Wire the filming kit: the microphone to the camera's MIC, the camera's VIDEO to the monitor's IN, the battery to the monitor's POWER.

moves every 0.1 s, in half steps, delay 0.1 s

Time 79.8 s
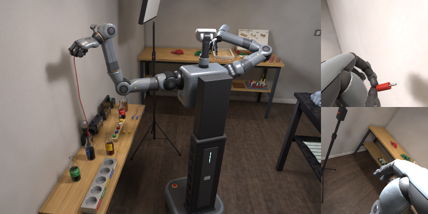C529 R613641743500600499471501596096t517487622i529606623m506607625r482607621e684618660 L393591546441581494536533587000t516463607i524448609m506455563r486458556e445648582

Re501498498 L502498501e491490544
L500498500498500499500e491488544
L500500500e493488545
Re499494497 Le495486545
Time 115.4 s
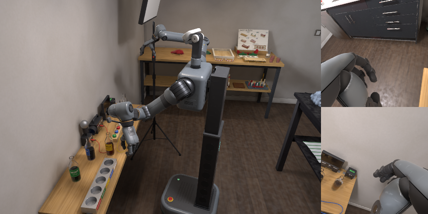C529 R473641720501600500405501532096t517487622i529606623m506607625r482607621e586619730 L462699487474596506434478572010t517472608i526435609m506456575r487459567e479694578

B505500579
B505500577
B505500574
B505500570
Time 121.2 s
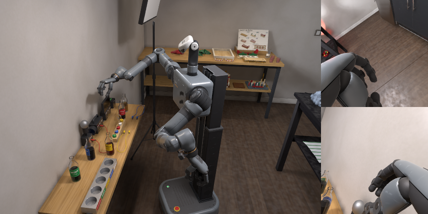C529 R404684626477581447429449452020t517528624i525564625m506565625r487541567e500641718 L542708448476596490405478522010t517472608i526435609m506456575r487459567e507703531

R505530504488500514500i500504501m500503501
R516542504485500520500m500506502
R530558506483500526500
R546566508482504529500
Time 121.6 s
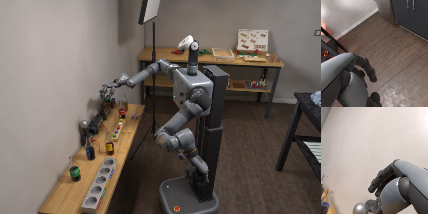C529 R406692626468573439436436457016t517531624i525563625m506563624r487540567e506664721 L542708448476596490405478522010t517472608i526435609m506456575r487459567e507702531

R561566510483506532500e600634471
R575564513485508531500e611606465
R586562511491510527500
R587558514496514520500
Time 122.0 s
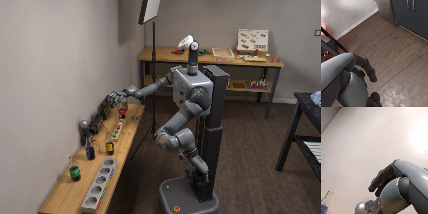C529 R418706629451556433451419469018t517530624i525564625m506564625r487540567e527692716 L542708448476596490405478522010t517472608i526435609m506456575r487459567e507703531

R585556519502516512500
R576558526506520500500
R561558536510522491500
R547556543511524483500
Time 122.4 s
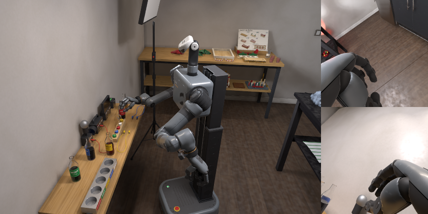C529 R436718634437551441455415474018t517530624i525564625m506564625r487540567e554700707 L542708448476596490405478522010t517472608i526435609m506456575r487459567e507703531

R534554548512524477500
R524550553510524476500
R520548558510526476500
R518544561508528475500
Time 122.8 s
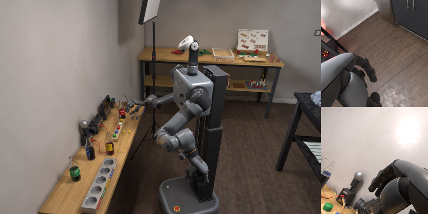C529 R445730645437565458438425477018t517530624i525564625m506564625r487540567e571699698 L542708448476596490405478522010t517472608i526435609m506456575r487459567e507703531

R518540561506528474500
R519538564505528476500
R521538567505528476500
R522536567503528477500
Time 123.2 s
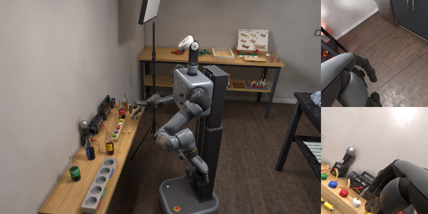C529 R450741662444579477420441490018t517530624i525564625m506564625r487540567e582700683 L542708448476596490405478522010t517472608i526435609m506456575r487459567e507703531

R524530570503530477500
R525528571504530480500
R527530567503530482500
R522534557502526484500
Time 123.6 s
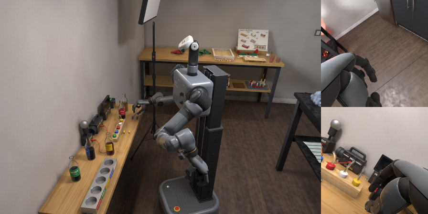C529 R455747676453587488412453506018t517530624i525564625m506564625r487540567e585702675 L542708448476596490405478522010t517472608i526435609m506456575r487459567e507703531

R514538540503518488500
R507536525503510493500
R503528510501506496500
R501516503
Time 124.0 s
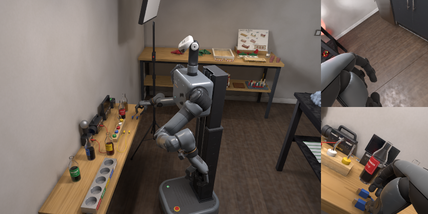C529 R459755686460591496410461518018t517530624i525564625m506564625r487540567e585705667 L542708448476596490405478522010t517472608i526435609m506456575r487459567e507703531

hold
hold
R500508500
R501516498
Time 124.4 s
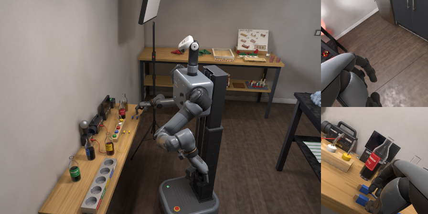C529 R459758686460592497410461519018t517530624i525564625m506564625r487540567e584706665 L542708448476596490405478522010t517472608i526435609m506456575r487459567e507703531

R501518498
R501516498499500502500
R501510498
hold
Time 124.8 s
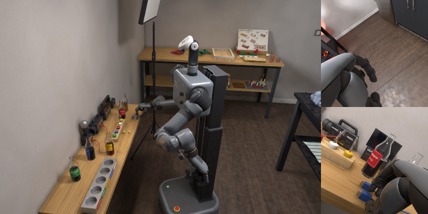C529 R459761686460591497410461519018t517530624i525564625m506564625r487540567e584706664 L542708448476596490405478522010t517472608i526435609m506456575r487459567e507703531

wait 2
R500502500
hold
R500502500
R500502500
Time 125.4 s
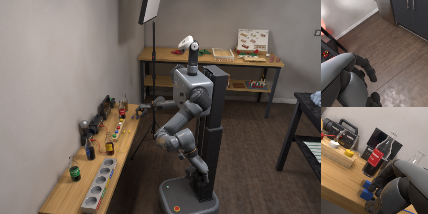C529 R459762686460591496410461519018t517530624i525564625m506564625r487540567e584706664 L542708448476596490405478522010t517472608i526435609m506456575r487459567e507703531

R500504500
hold
R500502500
R500504500
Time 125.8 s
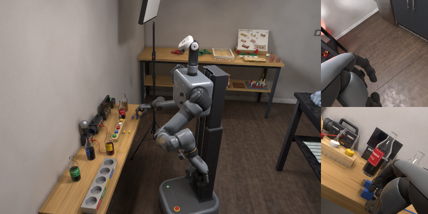C529 R459763686459591496410461519018t517530624i525564625m506564625r487540567e583706664 L542708448476596490405478522010t517472608i526435609m506456575r487459567e507703531

hold
hold
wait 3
R500502500
R500504500
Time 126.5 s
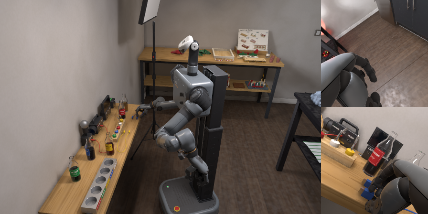C529 R459763686459591496410461519018t517530624i525564625m506564625r487540567e583707664 L542708448476596490405478522010t517472608i526435609m506456575r487459567e507703531

hold
hold
R501504503
R499504504499502497500i500499500
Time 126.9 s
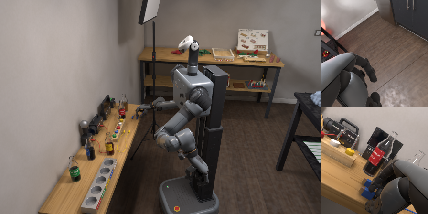C529 R459763686459591496410461519018t517530624i525564625m506564625r487540567e583707664 L542708448476596490405478522010t517472608i526435609m506456575r487459567e507703531

R494504504
R488504504501500498500
R485504505
R485504505i500498499
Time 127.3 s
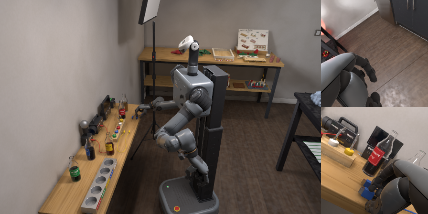C529 R458763686460592497410461519018t517530624i525565625m506564625r487540567e582708664 L542708448476596490405478522010t517472608i526435609m506456575r487459567e507703531

R486506503
R486506503
R488508504
R490508503499500497500
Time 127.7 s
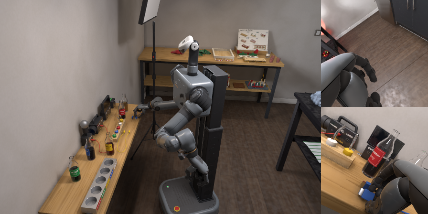C529 R454764687460592497410461519018t517530624i525564624m506564625r487540567e579710665 L542708448476596490405478522010t517472608i526435609m506456575r487459567e507703531

R493506501498500488500
R494506500498500478500e484506530
R496508500496500473500i500497500e480500550
R495508502497500475500t500499500i500498500e479496556
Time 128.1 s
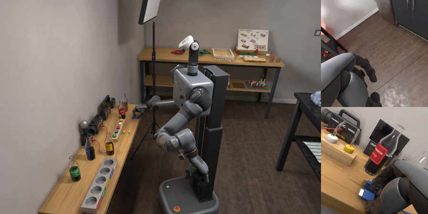C529 R453765687470595495406472520016t517531624i525564624m506564625r487540567e577711669 L542708448476596490405478522010t517472608i526435609m506456575r487459567e507703531

R497506501498500484500t500498500e487496538
Rt499497500
hold
Rt499496501
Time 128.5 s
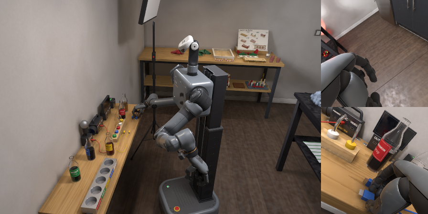C529 R453765687480598494404481520016t517532623i525564625m506564625r487540567e574710677 L542708448476596490405478522010t517472608i526435609m506456575r487459567e507702531

R502504501501500498500m500497500
R502506501500500489500t500497501i500499500m500495500
R500508500497500480500m500495500
R502508501497500475500m500495500
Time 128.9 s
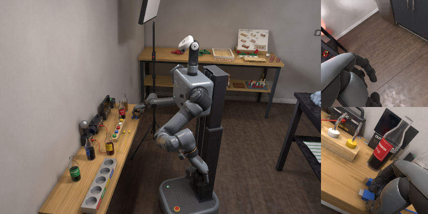C529 R453766687485599494403486520015t517532623i525564625m506561625r487540567e573711678 L542708448476596490405478522010t517472608i526435609m506456575r487459567e507702531

R502508501497500475500m500497500
R502508501498500484500t500506498i500494498m500497498r500501499
Rt501516496i499491498m500494497r500500497
Rt502522493i499489497m500491496
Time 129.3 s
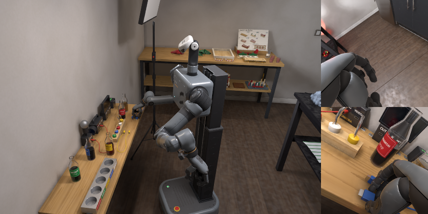C529 R453766687498600492402500520013t517531623i525563624m506558624r487540566e567711684 L542708448476596490405478522010t517472608i526435609m506456575r487459567e507702531

Rr500500497
Ri499489496r500500497
Rr500500497
R502504501r500500497
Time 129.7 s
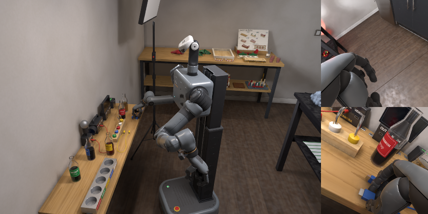C529 R454766687498600492402500520011t517532623i525563625m506557624r487540562e567711684 L542708448476596490405478522010t517472608i526435609m506456575r487459567e507702531

R502496501
R502486501r500501497
R499476502
R500470500
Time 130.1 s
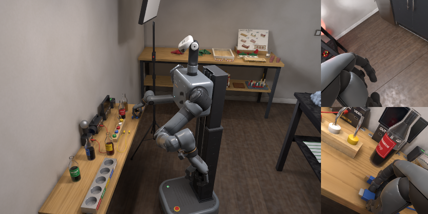C529 R454764687498600492402500520011t517532623i525563625m506557624r487541559e568711684 L542708448476596490405478522010t517472608i526435609m506456575r487459567e507702531

R500472500i499489497m500491496r500501498
R500480500
R500490500
hold
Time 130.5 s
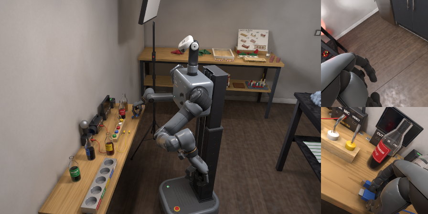C529 R454759687498600492402500520011t517532623i525563625m506557624r487542557e568710686 L542708448476596490405478522010t517472608i526435609m506456575r487459567e507702531

hold
R498488499
R498474499
R499460502500502500500
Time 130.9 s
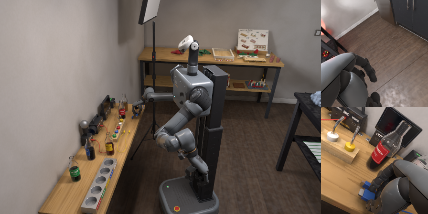C529 R454757687498600492402500520011t517532623i525563625m506557624r487542556e568710686 L542708448476596490405478522010t517472608i526435609m506456575r487459567e507702531

R499452502500506500500
R495444502500514500500
R490442504502520501500
R487450506502528501500
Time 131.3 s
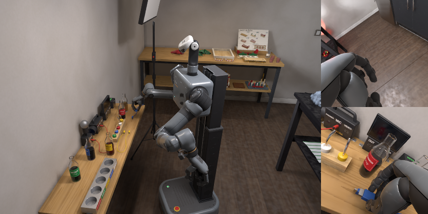C529 R453746687497600492404500528011t517532623i525563625m506557624r487542556e567710687 L542708448476596490405478522010t517472608i526435609m506456575r487459567e507702531

R487456506501534503500
R484460507501536503500
R484462507502536501500
R484464507504536501500
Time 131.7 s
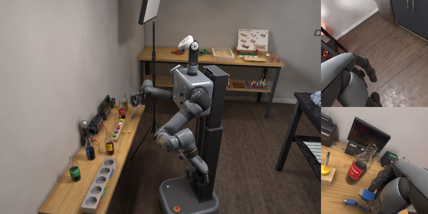C529 R450736689494600494414498551011t517532623i525563625m506557624r487542556e561715683 L542708448476596490405478522010t517472608i526435609m506456575r487459567e507702531

R484464507503536503500
R484462507503538503500e445520491
R484462507502538501500e438518494
R484464507502536501500e434516493
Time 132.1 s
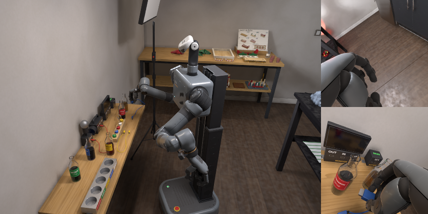C529 R446728691491600499432495574011t517532623i525563625m506557624r487542556e550720679 L542708448476596490405478522010t517472608i526435609m506456575r487459567e507702531

R483464506504536501500
R483462506504536501500
R484462507501536503500
R484462507501536503500
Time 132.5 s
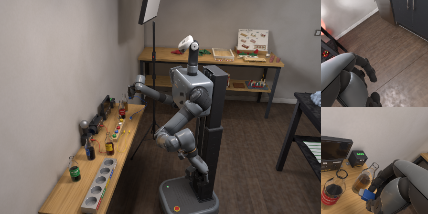C529 R442720692489599503455492589011t517532623i525563625m506557624r487542556e535724677 L542708448476596490405478522010t517472608i526435609m506456575r487459567e507703531

R484460507504536501500e421506460
R483458506504536501500e417508423
R483456504503534503500e415502401
R487446499505532504500e417490402
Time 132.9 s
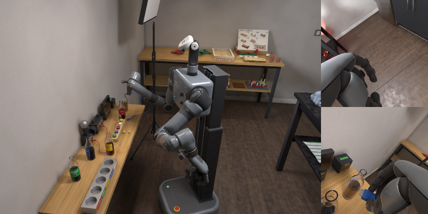C529 R439711694488599508482490598011t517532623i525563625m506557624r487542556e518725668 L542707448476596490405478522010t517472608i526435609m506456575r487459567e507702531

R491432496507528505500e420478416
R493416495508522507500e421468429
R496406494507518509500e423462441
R497400492509516510500e423454451
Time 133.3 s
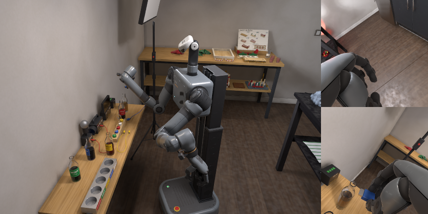C529 R437694693485598514502486599011t517532623i525563625m506557624r487542556e500720649 L542708448476596490405478522010t517472608i526435609m506456575r487459567e507702531

R496396490509516510500e425448461
R496394490509516510500e428444469
R497396490511514511500e434440476
R498402488509514510500e442442479
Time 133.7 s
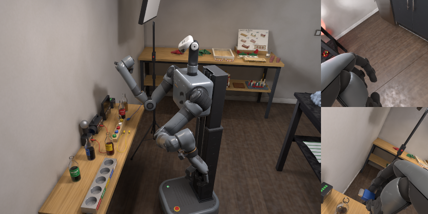C529 R435671691480595523515480597011t517532623i525563625m506557624r487542556e483709640 L542708448476596490405478522010t517472608i526435609m506456575r487459567e507702531

R498408484509512510500e450440480
R498416478509510510500e461446478
R499426471507506509500e470452477
R502436464505504509500e478458474
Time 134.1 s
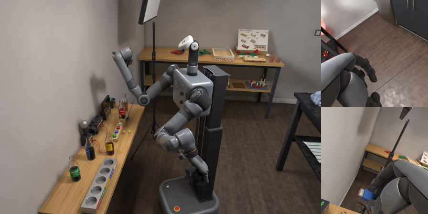C529 R435651687475592531525476594011t517532623i525563625m506557624r487542556e472696635 L542708448476596490405478522010t517472608i526435609m506456575r487459567e507703531

R503444460505502509500e485464472
R501446460506502507500e490468472
R501448460506502507500e490464470
R500454463503500508500e493470474
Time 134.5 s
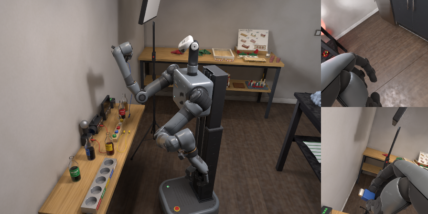C529 R435639678471589535529473592011t517532623i525563625m506557624r487542556e468687629 L542708448476596490405478522010t517472608i526435609m506456575r487459567e507703531

R500462468504500506500e496474479
R500472478503500503500e497482486
R501482487501500503500e497488490
R500492494
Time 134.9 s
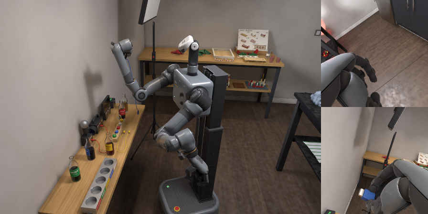C529 R435631672467587537530472591011t517532623i525563625m506557624r487542556e466681624 L542708448476596490405478522010t517472608i526435609m506456575r487459567e507703531

hold
hold
hold
hold
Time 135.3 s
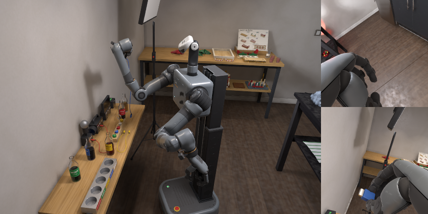C529 R435631672467587537530472591011t517532623i525563625m506557624r487542556e466680623 L542708448476596490405478522010t517472608i526435609m506456575r487459567e507703531

hold
hold
hold
hold
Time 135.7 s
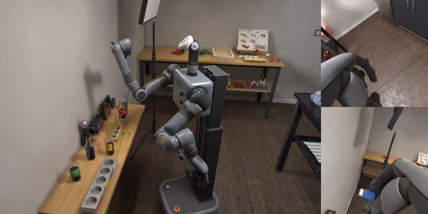C529 R435631672467587537530472591011t517532623i525563625m506557624r487542556e466680623 L542708448476596490405478522010t517472608i526435609m506456575r487459567e507703531

hold
hold
hold
hold
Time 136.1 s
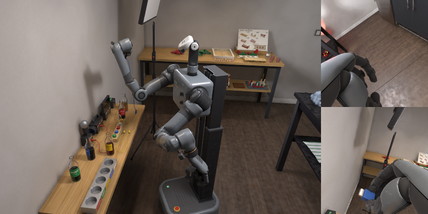C529 R435631672467587537530472591011t517532623i525563625m506557624r487542556e466680623 L542708448476596490405478522010t517472608i526435609m506456575r487459567e507703531

hold
hold
hold
hold
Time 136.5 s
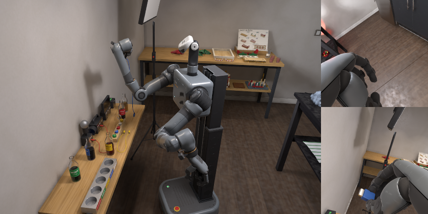C529 R435631672467587537530472591011t517532623i525563625m506557624r487542556e466680623 L542708448476596490405478522010t517472608i526435609m506456575r487459567e507703531

hold
hold
hold
hold
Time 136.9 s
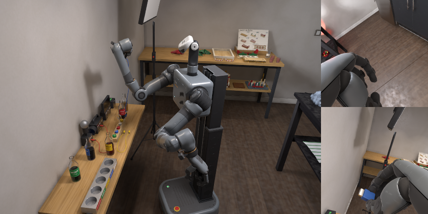C529 R435631672467587537530472591011t517532623i525563625m506557624r487542556e466680623 L542708448476596490405478522010t517472608i526435609m506456575r487459567e507703531

hold
hold
hold
hold
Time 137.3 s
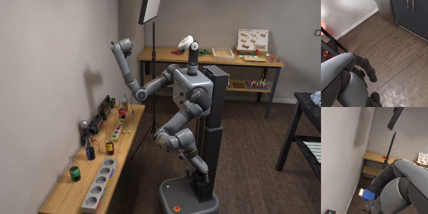C529 R435631672467587537530472591011t517532623i525563625m506557624r487542556e466680623 L542708448476596490405478522010t517472608i526435609m506456575r487459567e507703531

hold
hold
hold
hold
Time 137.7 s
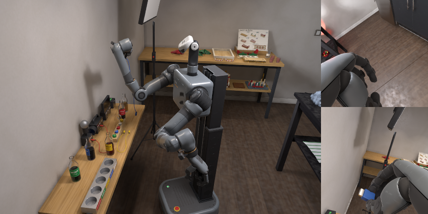C529 R435631672467587537530472591011t517532623i525563625m506557624r487542556e466680623 L542708448476596490405478522010t517472608i526435609m506456575r487459567e507703531

hold
hold
hold
hold
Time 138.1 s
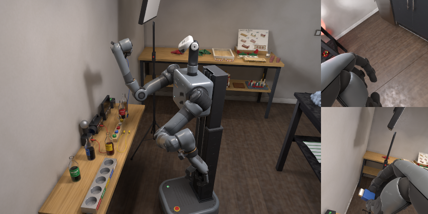C529 R435631672467587537530472591011t517532623i525563625m506557624r487542556e466680623 L542708448476596490405478522010t517472608i526435609m506456575r487459567e507703531

hold
hold
hold
hold
